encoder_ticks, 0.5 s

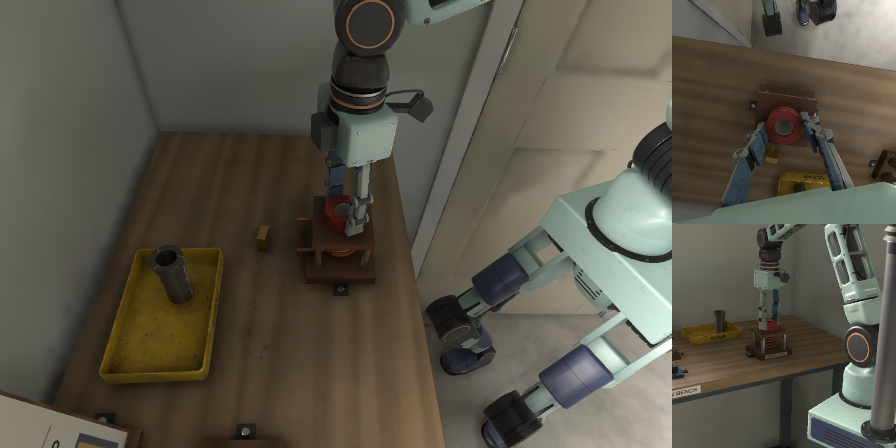R joints 13 23 -7 93 3 64 157, 505 -153 115, 0 0 -100, -5 100 0, 56. Torso joints 274. Camera 702 217 561, -29 -58 -76, -92 38 6
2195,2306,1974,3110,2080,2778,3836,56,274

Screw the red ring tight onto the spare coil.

2196,2306,1976,3110,2079,2778,3826,76,274
